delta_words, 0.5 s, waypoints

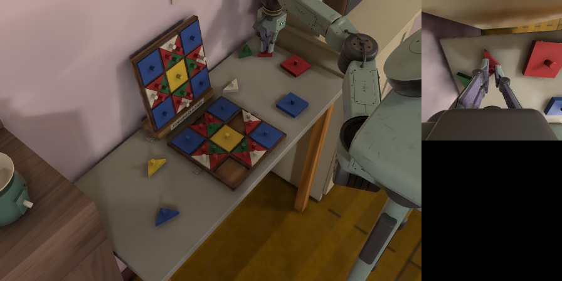R 190 1097 1323, 0 100 0, 72 1 -70, 10. Base. Camera 1133, -1 77 63, 100 1 0

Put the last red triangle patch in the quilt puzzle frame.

R up 17 near 3 close 10 B500500500
